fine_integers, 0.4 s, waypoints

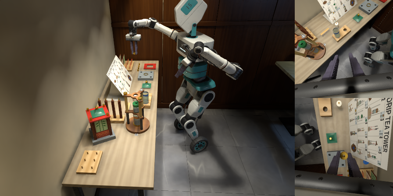R 511 -245 339, -1 1 -100, 80 -59 -1, 25. L 361 349 368, 25 -43 -87, -86 -50 0, 36. Base. Camera 995 1513 1060, -27 -78 -56, -94 34 -3
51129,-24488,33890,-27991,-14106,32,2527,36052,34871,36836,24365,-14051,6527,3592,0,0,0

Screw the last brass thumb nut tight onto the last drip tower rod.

51242,-24303,33907,-28002,-14111,61,1004,36036,35012,36738,24360,-14044,6525,3592,2467,168,1282
